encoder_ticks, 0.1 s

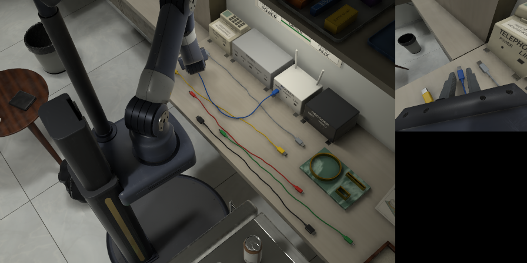R joints -34 59 108 -38 -42 -4, 417 351 51, 33 72 -61, 94 -28 18, 25. Torso joints 536. Camera -165 -816 1418, 24 51 -83, 84 -54 -9
1662,2722,3280,1615,1571,2005,25,536

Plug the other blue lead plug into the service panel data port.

1689,2718,3244,1470,1595,2191,25,536
